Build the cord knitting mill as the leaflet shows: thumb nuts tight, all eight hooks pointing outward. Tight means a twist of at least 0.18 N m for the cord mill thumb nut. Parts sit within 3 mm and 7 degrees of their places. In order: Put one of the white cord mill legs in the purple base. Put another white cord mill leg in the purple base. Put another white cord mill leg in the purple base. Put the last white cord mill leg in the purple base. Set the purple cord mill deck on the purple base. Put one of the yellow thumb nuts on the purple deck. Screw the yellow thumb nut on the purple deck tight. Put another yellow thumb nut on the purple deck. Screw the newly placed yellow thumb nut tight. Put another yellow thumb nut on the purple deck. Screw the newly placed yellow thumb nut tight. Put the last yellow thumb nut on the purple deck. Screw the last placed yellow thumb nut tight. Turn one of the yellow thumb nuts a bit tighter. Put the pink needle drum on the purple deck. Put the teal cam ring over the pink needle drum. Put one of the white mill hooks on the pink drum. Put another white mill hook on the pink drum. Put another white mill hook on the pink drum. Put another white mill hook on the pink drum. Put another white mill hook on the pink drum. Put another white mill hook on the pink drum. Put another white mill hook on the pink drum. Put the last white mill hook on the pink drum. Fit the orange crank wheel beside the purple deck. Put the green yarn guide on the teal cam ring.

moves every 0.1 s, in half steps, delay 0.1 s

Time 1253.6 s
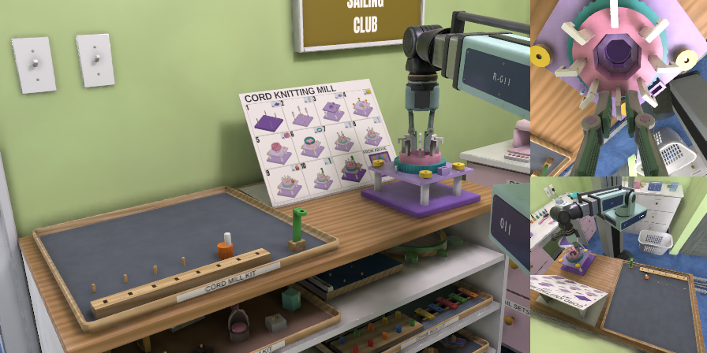C516 R583565534500600499596500473013e587511510

R500480500
R500456500
R495428497
R487414492500502500500
R460432478500508500500
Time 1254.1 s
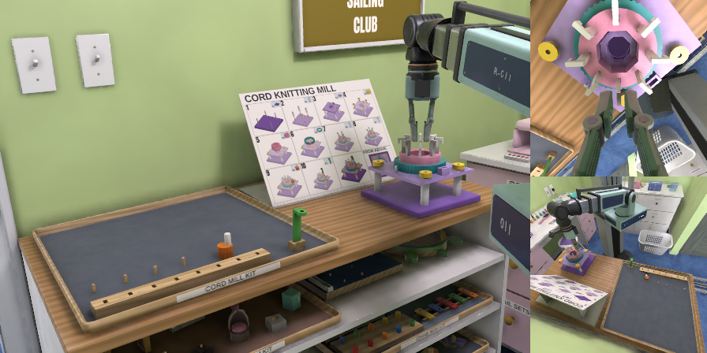C516 R582555534500600500596500473013e587503510

R432462462500514500500
R398498442500520500500
R377520431500524500500
R365534423500526500500
R361538421500526500500
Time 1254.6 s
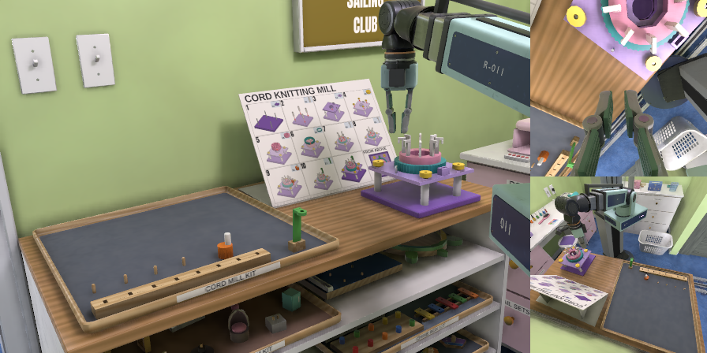C516 R565552525500600500592500462013e575501503

R361538419500526502500
R359538420500526502500
R359538420500528502500
R359538420500528502500
R359540422498528502500
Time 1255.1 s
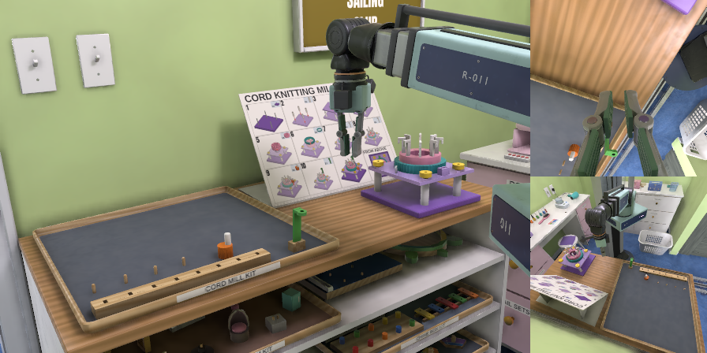C516 R537560508501600500584500445013e552507489

R359538422498526502500
R359540422498526502500
R359538420500526502500
R359538420500528502500
R357538420500528502500
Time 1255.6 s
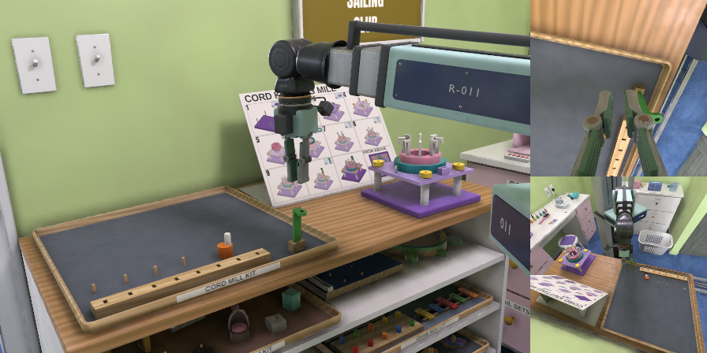C516 R505569491501600500570500429013e524515474

R359538424498526502500
R366538427498526500500
R383538434498522500500
R403538446500518502500
R432540462500512502500
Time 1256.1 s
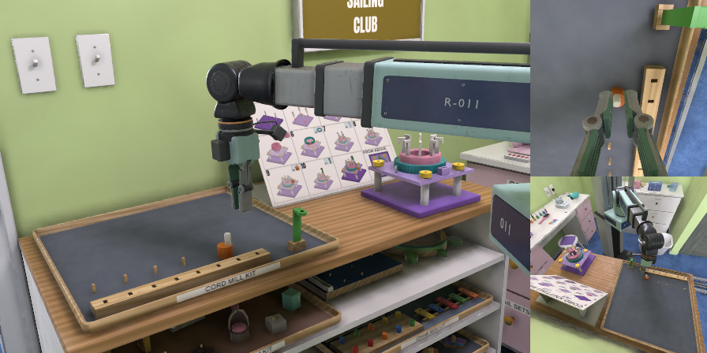C516 R479577476501600500557500418013e500521464

R458538478500508502500
R480528489
hold
R498504498
hold
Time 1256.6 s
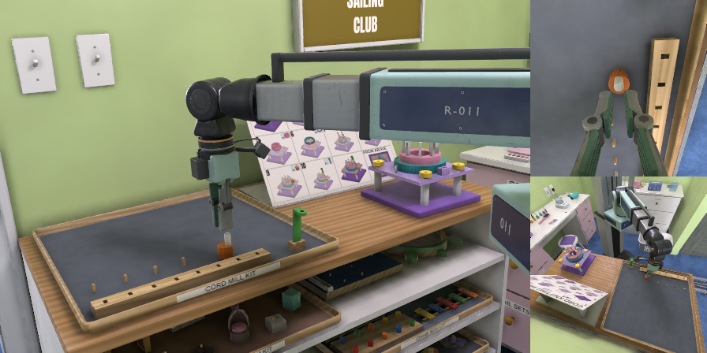C516 R474582473500600500554500416013e496525461

hold
R500500500500500500529
hold
hold
hold
hold
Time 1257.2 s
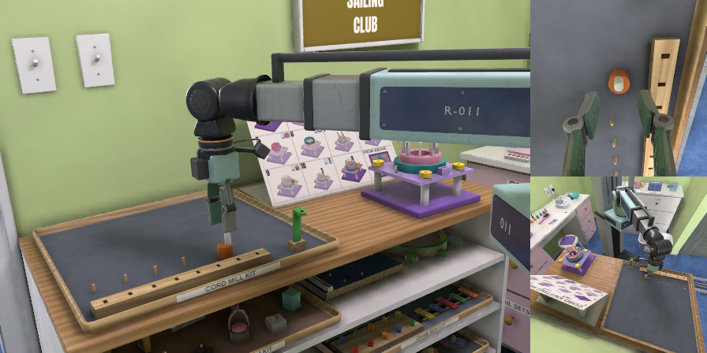C516 R473582473500600500554500416042e496525461

hold
R500510502
R502524502
R502542500
R502558500
R500560500
R500552500
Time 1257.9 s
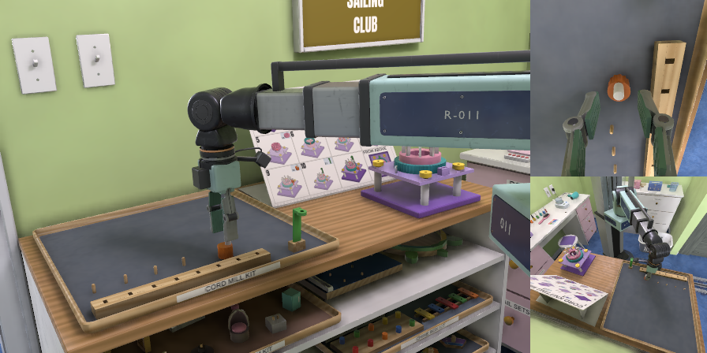C516 R474587473500600500554500416042e496530462

R500536500
hold
hold
hold
hold
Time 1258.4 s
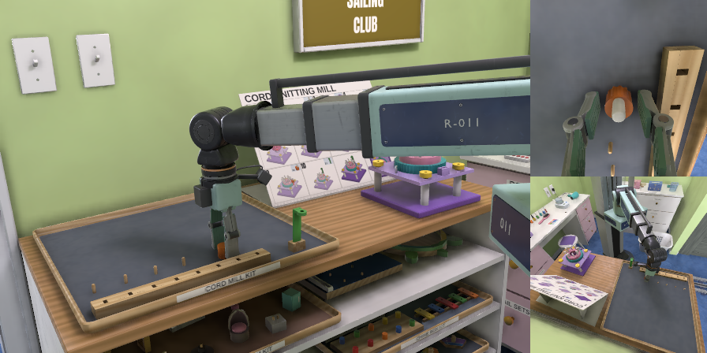C516 R474595473500600500554500416042e496536462

R500500500500500500460
R500500500500500500460
R500500500500500500460
R500500500500500500461
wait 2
R500490500
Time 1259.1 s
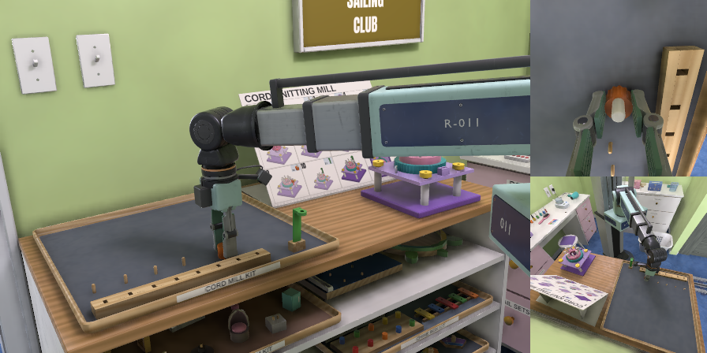C516 R474595473500600500554500416028e496536462

R500470500
R504446512500492500500
R513430532500478500500
R526432565500456500500
R541448597500434500500
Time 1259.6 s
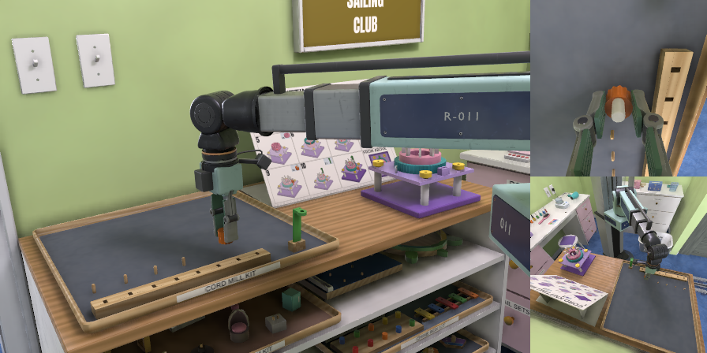C516 R475586476500600500560500420028e496530463

R552464622500414500500
R564474634500402498500
R572474635500396498500
R582474631500392500500
R589474622500390500500
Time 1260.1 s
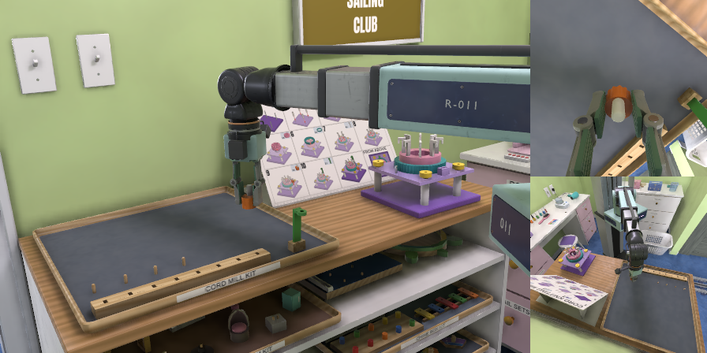C516 R488578504500600499597500478028e508522488

R598476613502388500500
R604476602502388500500
R610474591502388500500
R617474580502390500500
R624474571502390500500
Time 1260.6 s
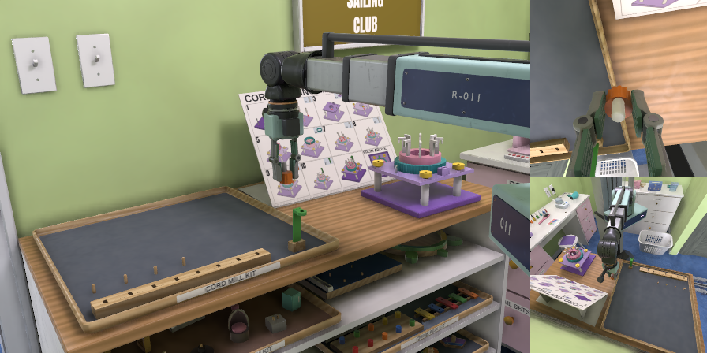C516 R508573523499600499588501547028e522518503

R630476560502390498500
R637476549502388498500
R643474538500388498500
R649474526500390500500
R654476518500392500500
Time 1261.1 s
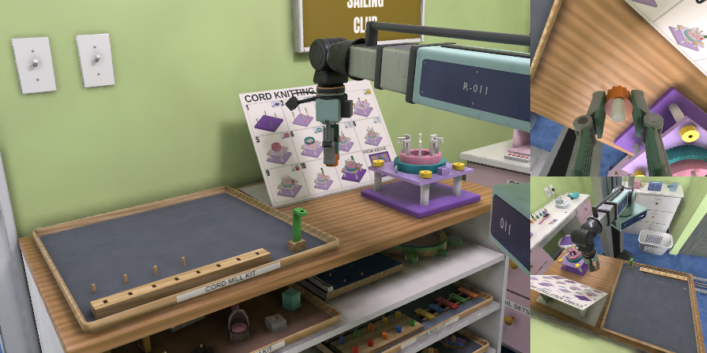C516 R535568534500600500529500596028e545514512

R655478507502396500500
R644486501502404498500
R625502496502418498500
R592522496500440498500
R554536498500462498500
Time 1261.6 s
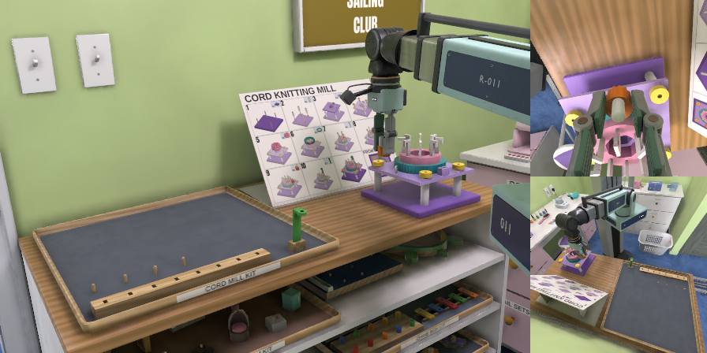C516 R566566535499600500459500591028e574512511

R526534498
hold
R502508500
hold
hold
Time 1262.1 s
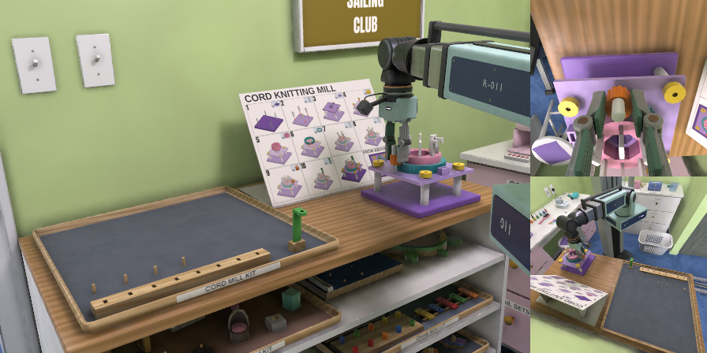C516 R570570535500600500452500588028e576516511

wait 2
R500504500
R500506502500502500500
R500510502
R500512500
R500514500
R500514500
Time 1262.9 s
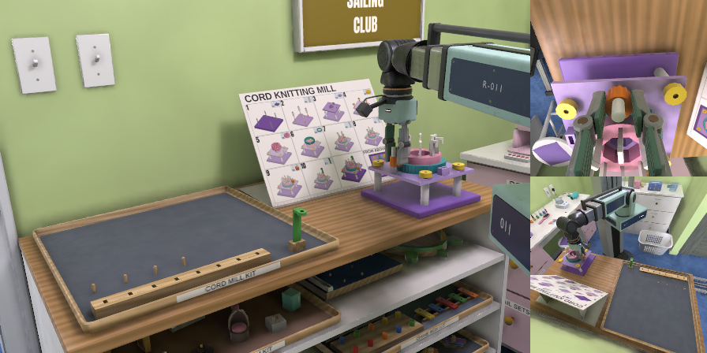C516 R570572535500600500452500588028e576517511

R500514500
R500514500
R500516500
R500514500
R500510500
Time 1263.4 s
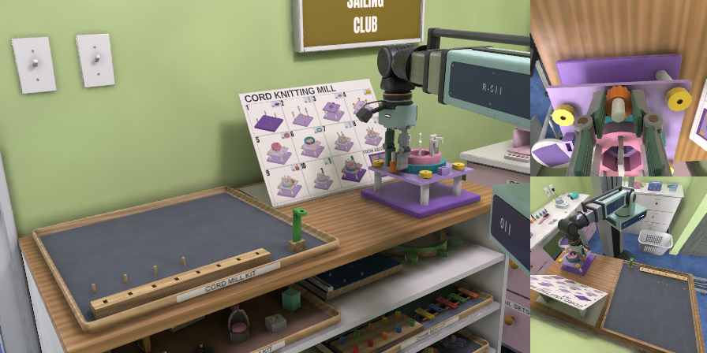C516 R570575535500600500452500588028e576519511

hold
hold
R500502500500500500515
hold
hold
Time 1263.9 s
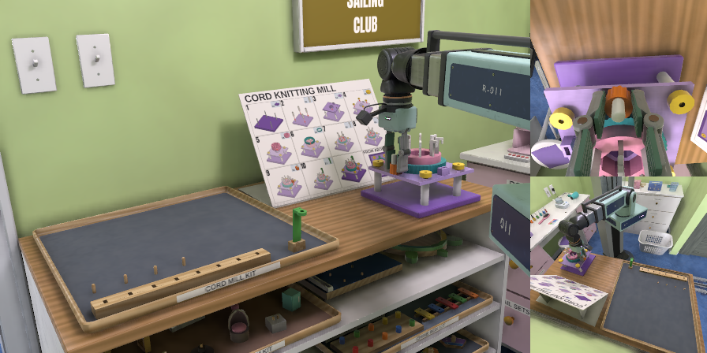C516 R570576535500600500452500588042e576520511

hold
R500496500
R500478500
R500456500
R500430500
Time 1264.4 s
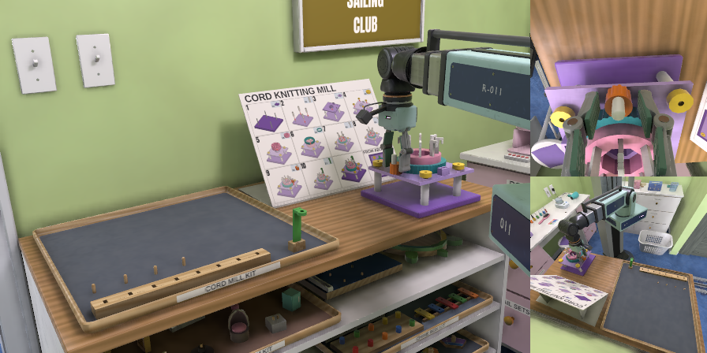C516 R570574535500600500452500588043e576520511

R500412500
R497396496500498500500
R491392491500492500500
R469416470500476500500
R444452448500458502500
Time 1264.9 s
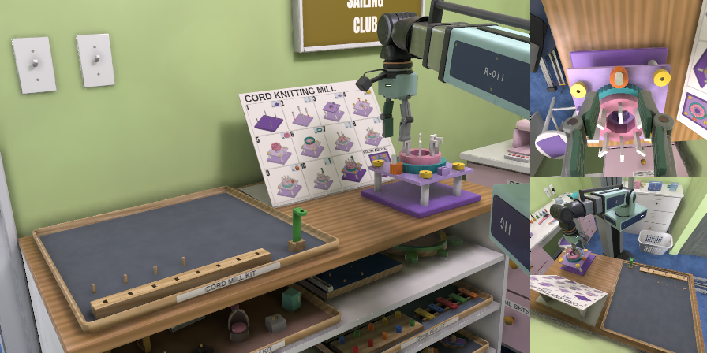C516 R569555534500600500450500587043e576505511

R418492421502436502500
R399516404502422502500
R389530393502414500500
R385534390502412500500
R384536388502410502500
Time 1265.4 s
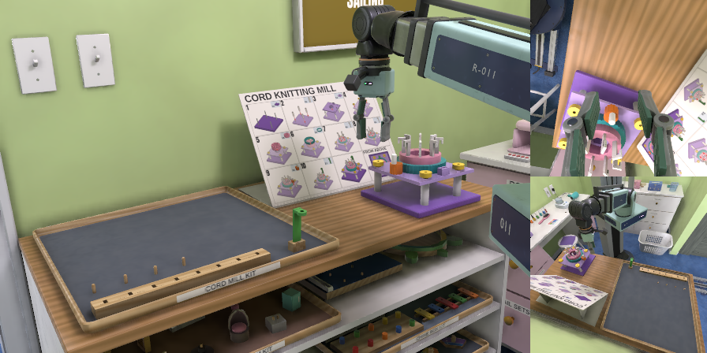C516 R551554517500600502416499554043e564502497

R384536388504410501500
R384536388504410501500
R385536390504410499500
R385536392504412499500
R392534397504416499500
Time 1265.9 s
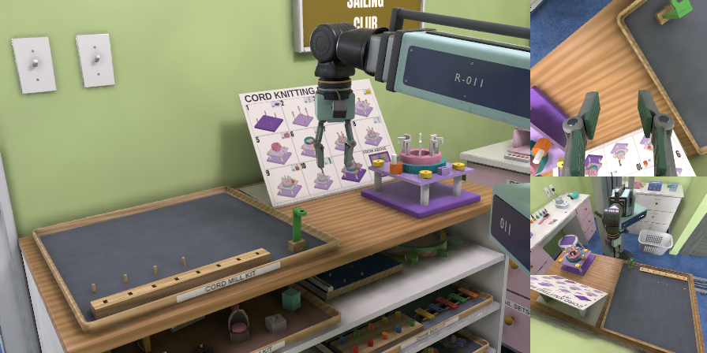C516 R527562495499600504400499493043e546509476

R404534409502426500500
R420536425502438500500
R444538448500456500500
R465538469500474502500
R484528486500488502500
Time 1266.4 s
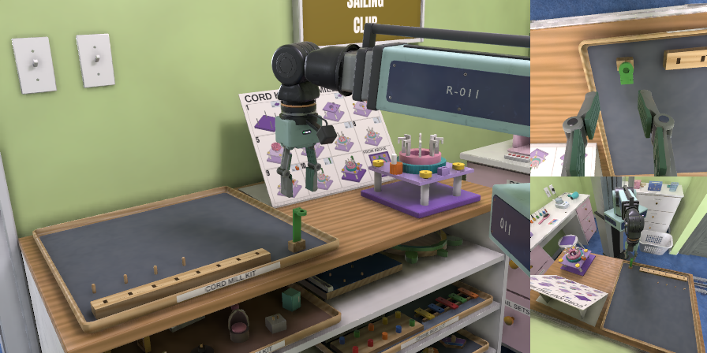C516 R509570478498600505415501448043e530516460

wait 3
R500500500
hold
hold
R500500500500500500487
hold
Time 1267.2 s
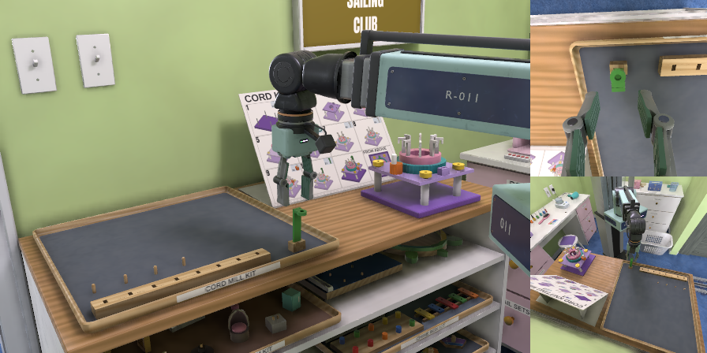C516 R508572477497600505416500446043e530517459

hold
hold
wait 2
R500512500
R500534500
R500552498
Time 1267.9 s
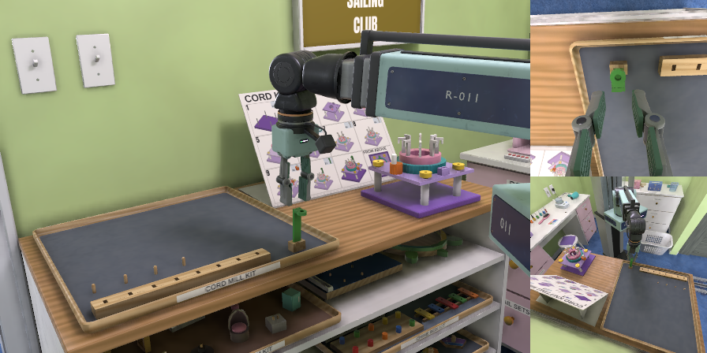C516 R508572477497600505416500446030e530518459

R500558498
R502548500
R502528500
hold
hold
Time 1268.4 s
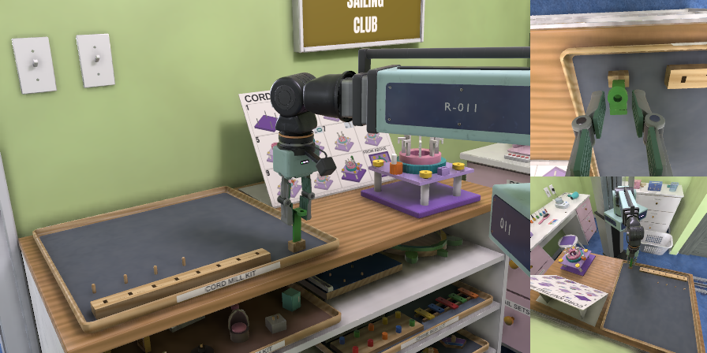C516 R508582477497600505416500446030e530525459

hold
R500500500500500500471
hold
hold
hold
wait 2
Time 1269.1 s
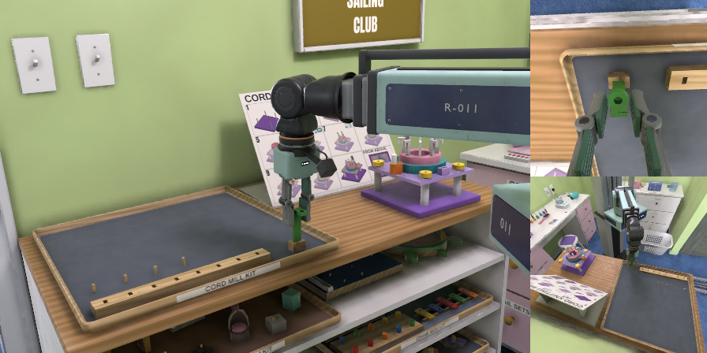C516 R508582477497600505416500446017e531526459

hold
hold
R500498500
R500480500
R500458502500502500500
R510426511498514500500
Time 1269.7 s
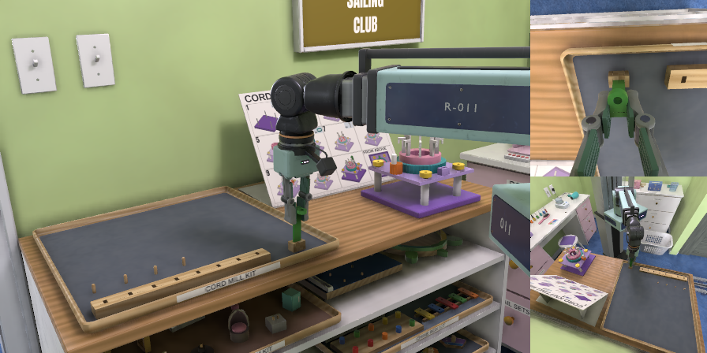C516 R508580477497600505416500446015e531524459

R522408525498530500500
R545414546496556503500
R566432563496580503500
R582448577496600503500
R589454584496608503500
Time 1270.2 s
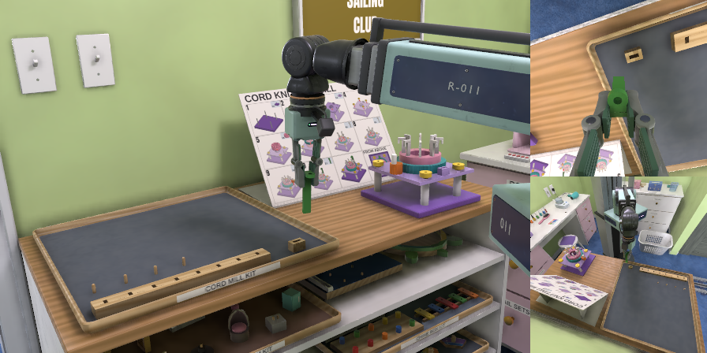C516 R518564486497600504401497484015e538511467

R593454583496612503500
R595454581496612501500
R596456577496612501500
R598456573496612501500
R601456568496612501500
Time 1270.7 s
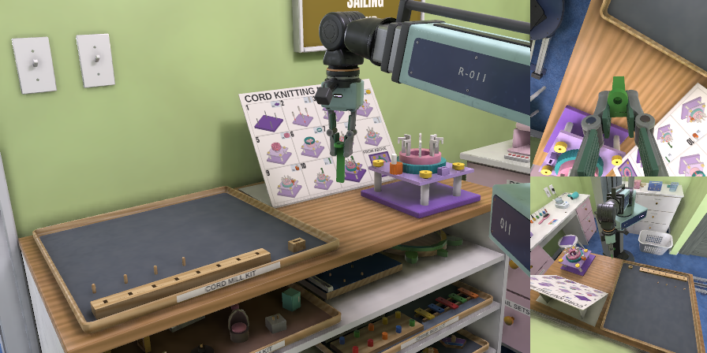C516 R535555501498600503415496553015e549505478

R603456566496612501500
R606456561496612501500
R608456559498612500500
R609456555498612498500
R611456552498612498500
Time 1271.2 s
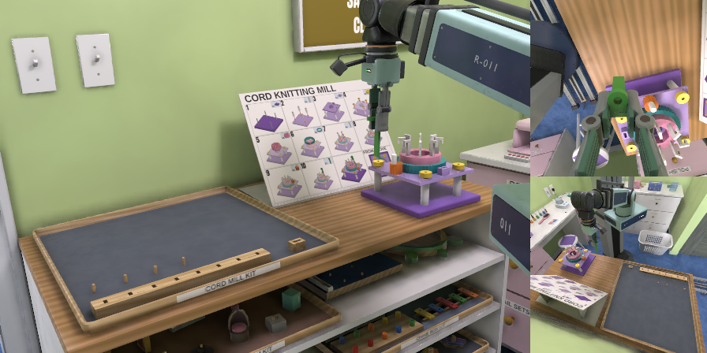C516 R559545515498600502487498599015e569496492

R612456548498612498500
R616456546498612498500
R615456540498610498500
R615458538498608498500
R604476531498598498500
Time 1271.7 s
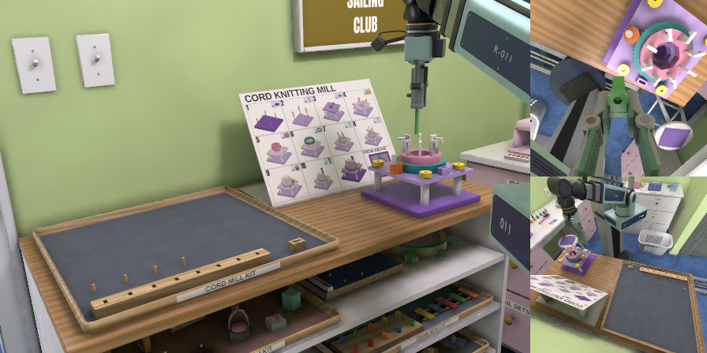C516 R583536524499600501562500579015e588488501

R589502527498584498500
R559544518500556498500
R532580509500530498500
R513602504
R504606501
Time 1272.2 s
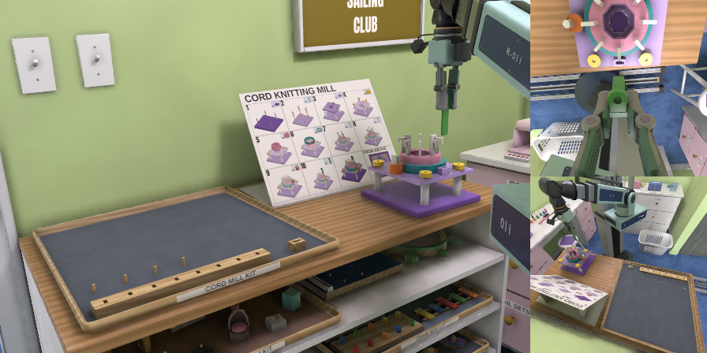C516 R595543528500600499587500549015e597492505

R502590500
R500566498
R500538498
hold
hold
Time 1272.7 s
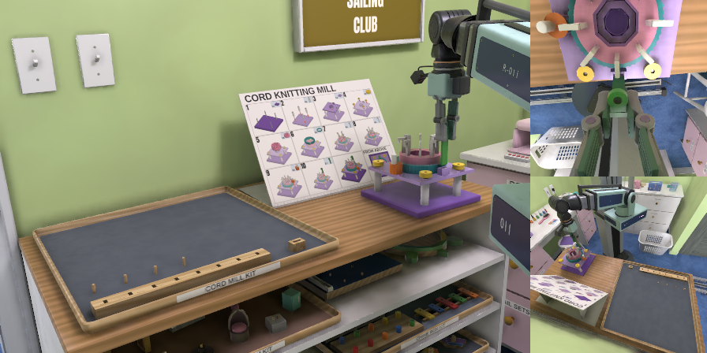C516 R595558528500600500587500549015e597506504

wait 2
R500502500
R500504502
R500508502500502500500
R500510502
R500512500
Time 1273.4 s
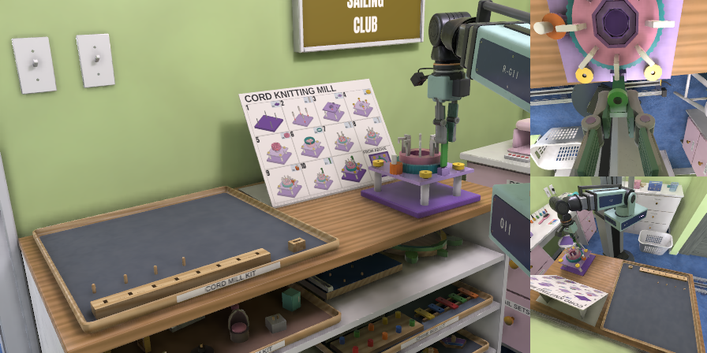C516 R595559528500600500588500548015e597507504

R500512500
R500514500
R500514500
R500514500
R500514500
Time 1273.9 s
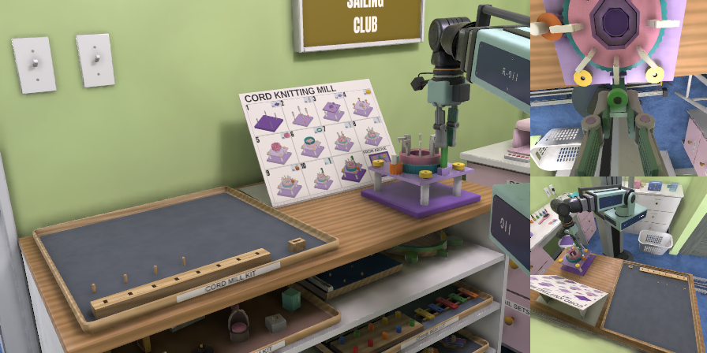C516 R595562528500600500588500548015e597509504

R500512500
hold
hold
R500500500
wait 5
R500500500500500500521
hold
hold
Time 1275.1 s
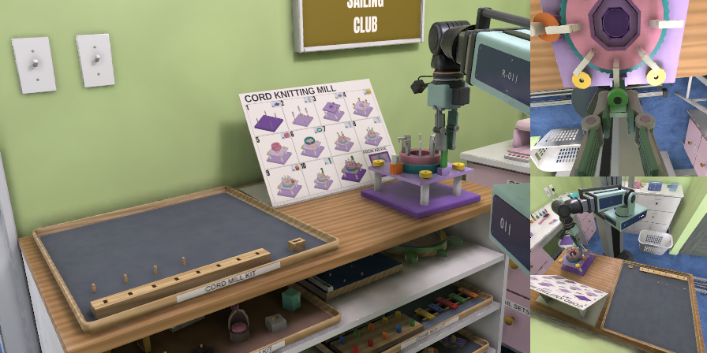C516 R595563528500600500588500548017e597510504

hold
hold
hold
R500494500
R500478500
R500458500
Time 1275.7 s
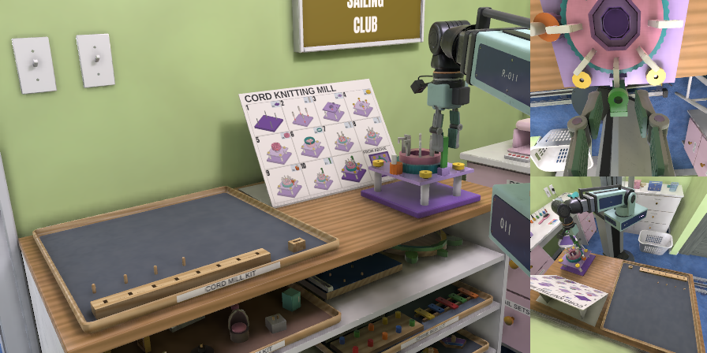C516 R595563528500600500588500548036e597510504

R498436502
R500416498
R501394492
R501384482
R504390471
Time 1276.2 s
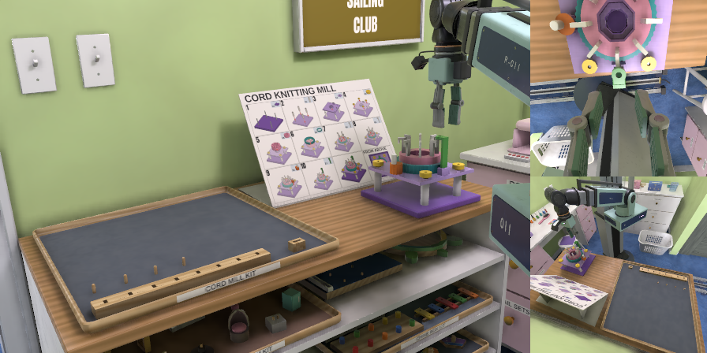C516 R595547527500600500588500548036e597499504

R503408465
R503436465
R502460471
R502480484
R501492492
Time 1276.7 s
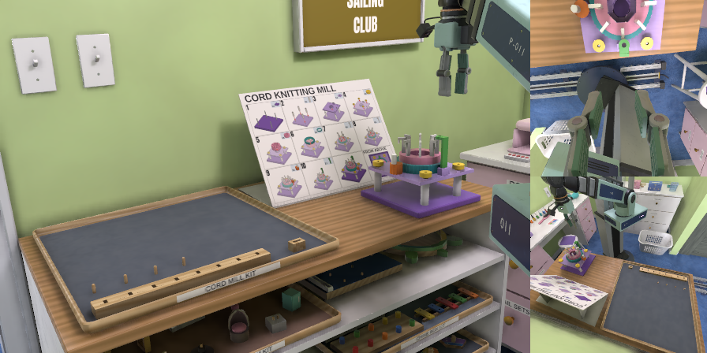C516 R596531521500600500588500548036e598484498

hold
hold
hold
hold
hold
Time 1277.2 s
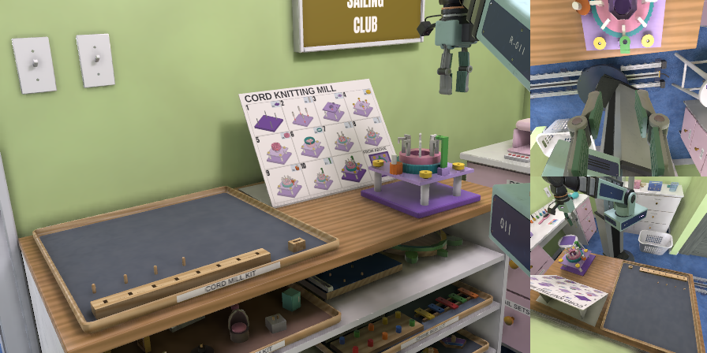C516 R596531521500600500588500548036e598484498

hold
hold
hold
hold
hold
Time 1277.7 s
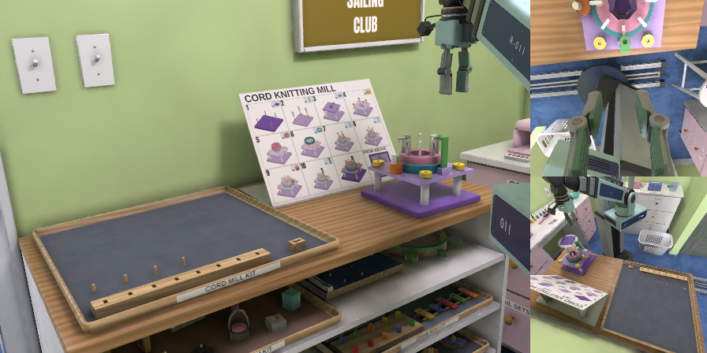C516 R596531521500600500588500548036e598484498

done
